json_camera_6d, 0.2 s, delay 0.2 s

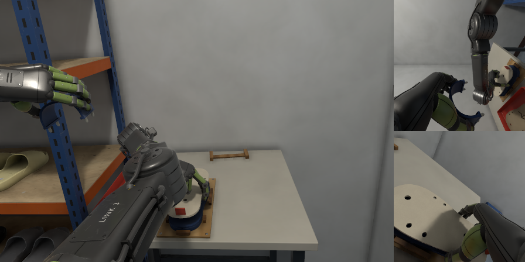R -31 183 818, 15 93 34, 98 -10 -16, 88, tips 15 -4 124, 24 100 125, 6 98 125, -10 43 56, -22 42 51. L -273 -43 597, 26 32 91, -95 23 20, 84, tips 15 4 124, 20 -97 126, 3 -95 125, -12 -92 122, -28 -93 108. Base. Camera 1299, -8 -94 -33
{"right": {"position": [-0.031, 0.183, 0.818], "rotation": [0.111, -0.361, 0.926, 0.982, -0.103, -0.158], "gripper": 0.088, "thumb": [0.015, -0.004, 0.124], "index": [0.024, 0.100, 0.125], "middle": [0.006, 0.098, 0.125], "ring": [-0.010, 0.043, 0.056], "little": [-0.022, 0.042, 0.051]}, "left": {"position": [-0.273, -0.043, 0.597], "rotation": [0.146, 0.920, -0.364, -0.954, 0.229, 0.196], "gripper": 0.084, "thumb": [0.015, 0.004, 0.124], "index": [0.020, -0.097, 0.126], "middle": [0.003, -0.095, 0.125], "ring": [-0.012, -0.092, 0.122], "little": [-0.028, -0.093, 0.108]}, "base": [0.000, 0.000, 0.000]}

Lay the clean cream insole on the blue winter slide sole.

{"right": {"position": [-0.029, 0.182, 0.818], "rotation": [0.108, -0.362, 0.926, 0.982, -0.104, -0.155], "gripper": 0.073, "thumb": [0.016, 0.018, 0.125], "index": [0.023, 0.087, 0.127], "middle": [0.006, 0.088, 0.125], "ring": [-0.010, 0.043, 0.056], "little": [-0.021, 0.041, 0.052]}, "left": {"position": [-0.273, -0.043, 0.597], "rotation": [0.146, 0.920, -0.364, -0.953, 0.229, 0.196], "gripper": 0.070, "thumb": [0.016, -0.025, 0.124], "index": [0.020, -0.077, 0.128], "middle": [0.004, -0.087, 0.126], "ring": [-0.012, -0.092, 0.122], "little": [-0.028, -0.093, 0.108]}, "base": [0.000, 0.000, 0.000]}
